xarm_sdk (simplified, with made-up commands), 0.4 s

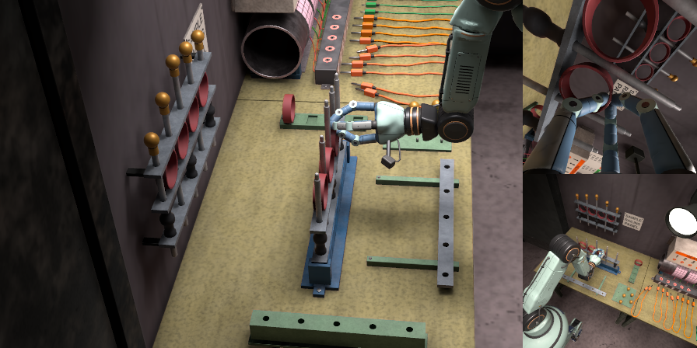R 570 -118 229, 99 -2 -11, 11 0 99, 1, tips 0 -10 147, 6 5 145, -7 5 144. Base. Camera 385 1378 1319, 18 -76 -63, -98 -17 -8
arm.set_servo_cartesian([569.9, -118.3, 229.5, 96.5, 0.0, 88.9])
arm.set_gripper_position(9)
arm.move_thumb(0.0, -9.9, 146.5)
arm.move_index(6.2, 5.0, 144.7)
arm.move_middle(-6.6, 5.0, 144.4)
base.move(0.0, 0.0, 0.0)

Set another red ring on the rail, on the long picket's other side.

arm.set_servo_cartesian([574.0, -118.0, 229.5, 96.4, 0.1, 88.9])
arm.set_gripper_position(0)
arm.move_thumb(0.0, -3.0, 142.6)
arm.move_index(2.3, 1.2, 141.8)
arm.move_middle(-2.6, 2.0, 141.4)
